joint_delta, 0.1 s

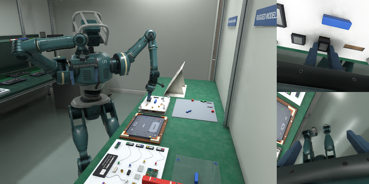R joints 130 37 -100 103 -56 97 -115, 392 -141 344, 0 0 -100, 0 -100 0, 110. L joints 6 134 -66 138 -68 30 43, 121 419 60, -15 -15 -98, 71 -71 0, 24. Torso joints 365. Base. Camera 1384 -361 616, -83 45 -32, 48 88 0

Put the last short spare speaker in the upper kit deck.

L492494499499491491507476
